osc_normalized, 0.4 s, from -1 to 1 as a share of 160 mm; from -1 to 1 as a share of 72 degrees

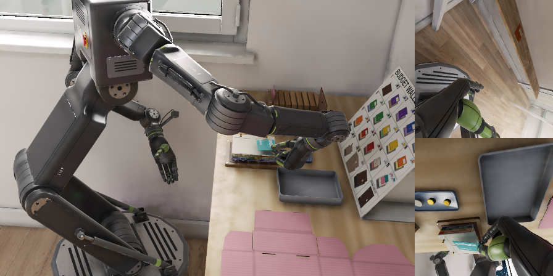R 372 -394 852, -34 92 -22, -13 -28 -95, 0, tips 15 40 124, 17 51 125, 7 45 63, -10 43 55, -22 42 51. L 175 -23 607, -40 -91 -8, -52 16 84, 96, tips 15 12 123, 21 -106 124, 4 -106 125, -13 -107 122, -28 -104 102. Base. Camera -338 -1427 1616, 37 78 -51, 91 -41 3

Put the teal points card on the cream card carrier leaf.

[0.013, 0.030, -0.048, -0.048, -0.046, -0.009, 1.00, 0.000, 0.000, 0.000, 0.000, 0.000, 0.000, 0.000, 0.000, 0.000, 0.000, 0.000, 0.000, 0.000, 0.000, 0.000, 0.000, 0.000, 0.000, 0.000, 0.000, 0.000, -1.00, 0.000, 0.000, 0.000, 0.000, 0.000, 0.000, 0.000, 0.000, 0.000, 0.000, 0.000, 0.000, 0.000, 0.000, 0.000, 0.000, 0.000, 0.000]
